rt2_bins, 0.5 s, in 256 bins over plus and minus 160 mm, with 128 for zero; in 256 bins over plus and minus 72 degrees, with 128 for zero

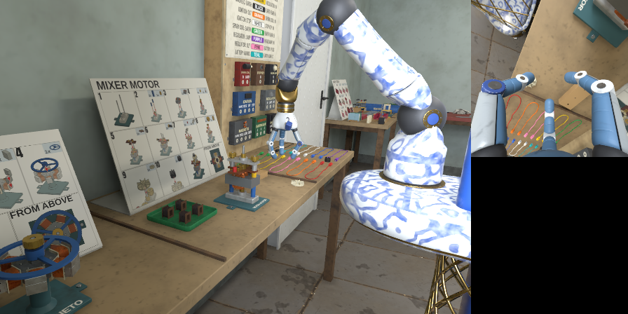R 470 -110 134, -1 -1 -100, 100 -2 -1, 56, tips 0 -36 146, 31 18 146, -31 18 146. Base. Camera 53 994 412, 47 -85 -25, -87 -49 3

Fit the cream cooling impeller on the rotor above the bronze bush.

0 106 64 81 129 128 154 154 128 128 128 128 128 128 128 128 128 128 128 128
